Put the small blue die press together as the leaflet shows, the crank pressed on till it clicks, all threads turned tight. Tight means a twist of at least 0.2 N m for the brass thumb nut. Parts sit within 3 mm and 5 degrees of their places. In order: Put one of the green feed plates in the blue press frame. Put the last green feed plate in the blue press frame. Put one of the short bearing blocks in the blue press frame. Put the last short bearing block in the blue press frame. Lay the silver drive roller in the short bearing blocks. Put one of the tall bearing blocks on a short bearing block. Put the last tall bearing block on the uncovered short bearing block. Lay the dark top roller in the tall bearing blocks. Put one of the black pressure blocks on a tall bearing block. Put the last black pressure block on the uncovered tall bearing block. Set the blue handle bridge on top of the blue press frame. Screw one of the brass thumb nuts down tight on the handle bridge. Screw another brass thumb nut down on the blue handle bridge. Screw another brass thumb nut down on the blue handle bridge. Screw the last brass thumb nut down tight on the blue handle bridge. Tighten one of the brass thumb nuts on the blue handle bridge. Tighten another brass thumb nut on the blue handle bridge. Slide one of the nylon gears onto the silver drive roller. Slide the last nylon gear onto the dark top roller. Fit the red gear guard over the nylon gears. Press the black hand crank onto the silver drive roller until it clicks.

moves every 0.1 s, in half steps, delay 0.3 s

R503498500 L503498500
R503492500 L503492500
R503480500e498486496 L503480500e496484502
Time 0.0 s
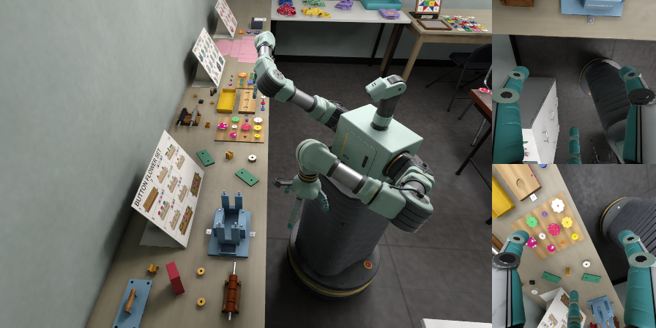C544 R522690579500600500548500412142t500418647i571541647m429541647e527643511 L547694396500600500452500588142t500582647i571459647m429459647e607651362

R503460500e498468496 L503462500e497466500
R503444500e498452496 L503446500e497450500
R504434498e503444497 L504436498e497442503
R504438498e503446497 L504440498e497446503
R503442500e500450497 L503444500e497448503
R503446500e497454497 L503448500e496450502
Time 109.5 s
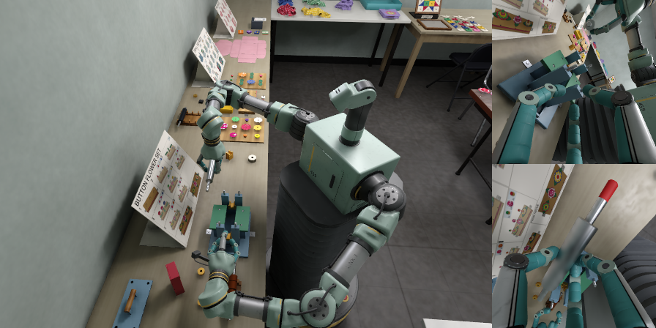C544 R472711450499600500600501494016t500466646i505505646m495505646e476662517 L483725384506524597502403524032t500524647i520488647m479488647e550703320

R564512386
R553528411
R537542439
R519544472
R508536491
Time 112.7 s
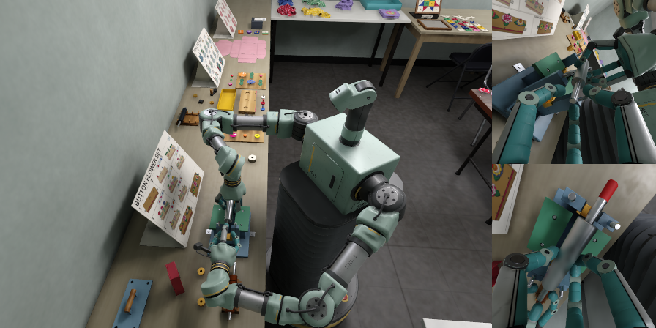C544 R489725419500600500600500493016t500466646i505505646m495505646e468671485 L484725392506523597502403523032t500524647i520488647m479488647e550706321

Lt500495500i496502500m504502500
Lt500494500i496503500m505503500
Li495503500
Lt500494500i495503500m505503500
Lt500494500i495503500m505503500
Lt500494500i495503500m505503500
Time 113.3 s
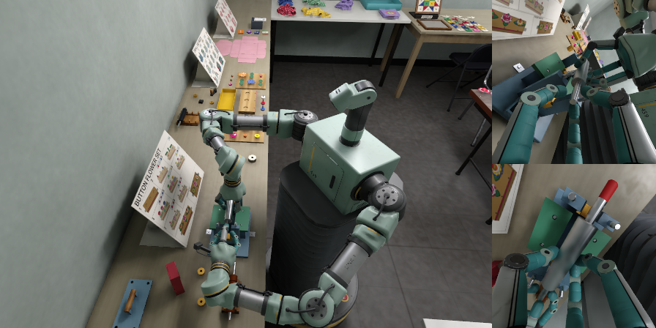C544 R489725419500600500600500493016t500466646i505505646m495505646e468671485 L484725392506523597501403523022t500519647i517490647m483490647e550706322

Lt500494500i495503500m505503500
Lt500494500i495503500m505503500
Lt500499499i498501499m502501499
Lt500494496i491505494m509505494
Lt500488493i484509489m517510489
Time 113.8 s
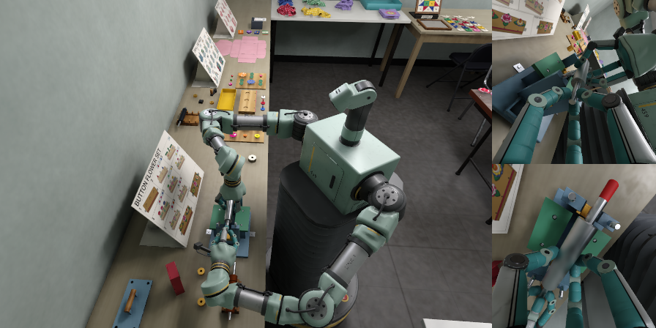C544 R489725419500600500600500493016t500466646i505505646m495505646e468671485 L484725392506523597501403523010t500512647i512493647m488493647e550706321

Lt500483490i479512485m521512485
Lt500484491i480511487
Lm520511486
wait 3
R504506501 L503502500492500501500
R503518503 L503506500485500503500
R503526503 L502504501476500503500
R502524504 L503500505472500502500
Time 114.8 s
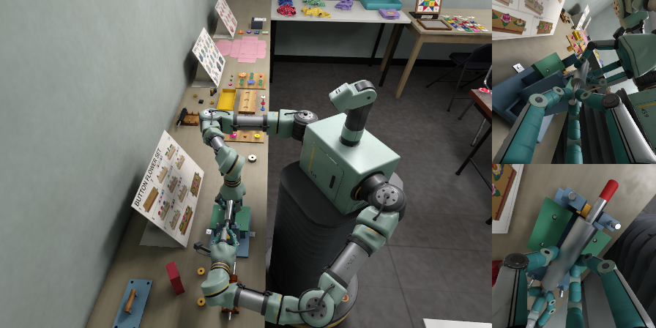C544 R489725419500600500600500494016t500466646i505505646m495505646e468672485 L484725392506523597502403523006t500510646i510495646m490494646e550706322

R503526503 L503494505467500501500
R503526503 L503496508467500501500
R503526503 L503502505476500503500
R503524503 L505512504485500503500
R503522503 L504516501
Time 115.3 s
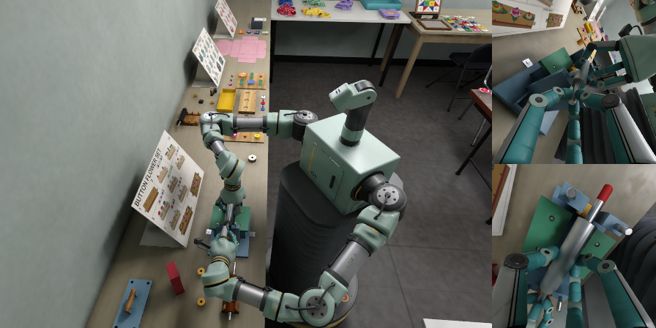C544 R489732419500600500600500494016t500466646i505505646m495505645e468677485 L484727393506541591503409541006t500510646i510495646m490494646e548698320

R502516501 L503514500
L503508500
R503500503 L503502500i479510487m519512487
hold
hold
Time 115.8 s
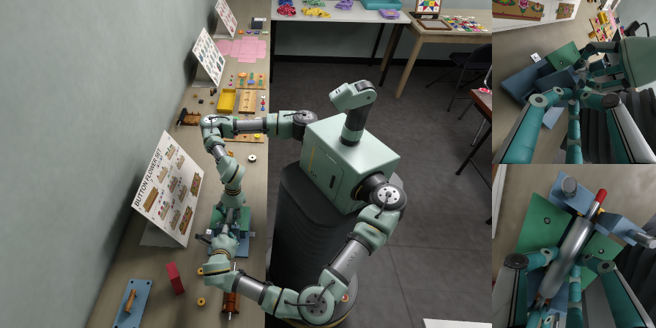C544 R489738419500600500600500494016t500466646i505505646m495505645e468680485 L484731394505550587503413550006t500510646i510495646m490494646e548698320

R503500503500500500500t500515496i484490489m515490489
Rt500501500i499500500m501500500
Rt500499500i501501500m499501500
Rt500498500i502501500m498501500
Rt500497499i503501499m498501499
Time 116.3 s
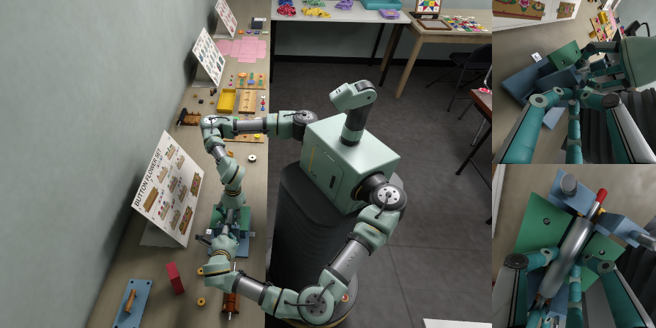C544 R489738419500600499600500494017t500465646i505505646m495505645e468680486 L484731393505550587504413549006t500510646i510494646m490494646e548698320

Rt500492500i511505500m490505500
Rt500483500i527514501m475513501
Rt500481500i532516500m470515500
Rt500483500i528514499m474513500
Rt500496500i521510498m480510499
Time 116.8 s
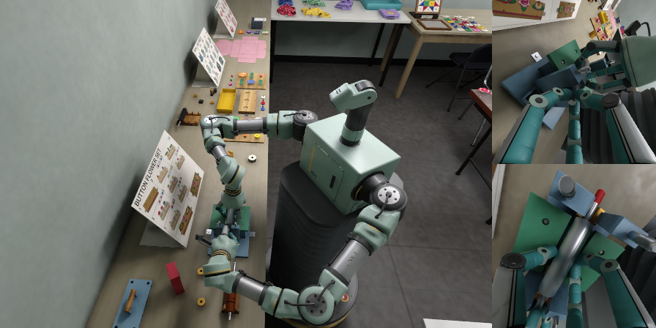C544 R489738419499600500600501494029t500460646i511508645m489508645e468680486 L484731393505550587504413550006t500510646i509493646m489495646e548698320

Rt500506500i513506498m487506499 Lt500487492i481512486m521511486
Rt500511500i503501500
Rt500510500i493497502m496502500
Rt500509500i490495502m503499501
Rt500507500i490495502m509496502
